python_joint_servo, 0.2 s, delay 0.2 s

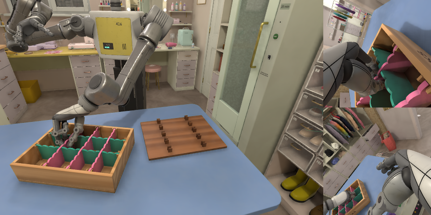R joints 31 69 9 143 -116 85 -52, 488 -213 345, 50 75 -42, 76 -62 -20, 104, tips 9 -10 133, 25 112 135, 7 113 135, -11 113 131. L joints 93 35 -130 67 36 23 33, 814 69 57, 47 -7 -88, 2 100 -7, 1, tips 17 -41 134, 26 -58 136, 7 -58 135, -11 -47 60. Torso joints 719. Base. Camera 1222 444 454, -87 -12 -49, -14 99 1
right.servo_j([0.543, 1.207, 0.163, 2.496, -2.028, 1.477, -0.901])
right.gripper.move(0.104)
right.move_thumb(0.009, -0.010, 0.133)
right.move_index(0.025, 0.112, 0.135)
right.move_middle(0.007, 0.113, 0.135)
right.move_ring(-0.011, 0.113, 0.131)
left.servo_j([1.631, 0.612, -2.277, 1.171, 0.634, 0.396, 0.573])
left.gripper.move(0.001)
left.move_thumb(0.017, -0.041, 0.134)
left.move_index(0.026, -0.058, 0.136)
left.move_middle(0.007, -0.058, 0.135)
left.move_ring(-0.011, -0.047, 0.060)
torso.move(0.719)
base.move(0.000, 0.000, 0.000)

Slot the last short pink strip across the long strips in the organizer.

right.servo_j([0.543, 1.208, 0.164, 2.497, -2.027, 1.478, -0.900])
left.servo_j([1.629, 0.611, -2.277, 1.170, 0.634, 0.396, 0.572])
left.gripper.move(0.006)
left.move_thumb(0.017, -0.039, 0.134)
left.move_index(0.026, -0.060, 0.136)
left.move_middle(0.007, -0.061, 0.135)
